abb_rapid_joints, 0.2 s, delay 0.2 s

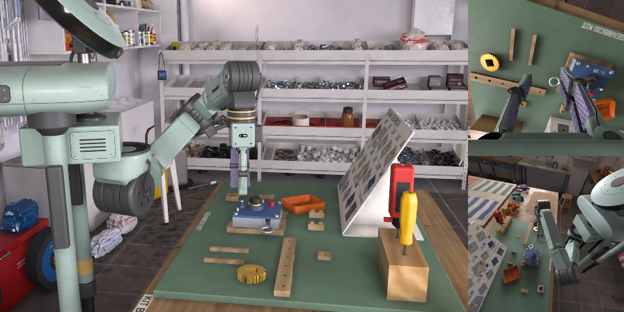R joints -57 108 49 127 49 107 102, 493 -67 163, -1 -1 -100, 10 100 -1, 50. Torso joints 603. Base. Camera 269 -1188 502, 18 96 -23, 98 -18 -1
MoveAbsJ [-56.9,108.5,49.2,126.9,48.6,107.3,101.8], vmax, fine, tool0;
g_MoveTo 49.7;
Set_torso [602.9];
Set_base [0.0,0.0,0.0];

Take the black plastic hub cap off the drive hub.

MoveAbsJ [-71.5,109.0,53.9,120.6,53.3,108.4,125.8], vmax, fine, tool0;
Set_base [-0.1,0.1,0.0];
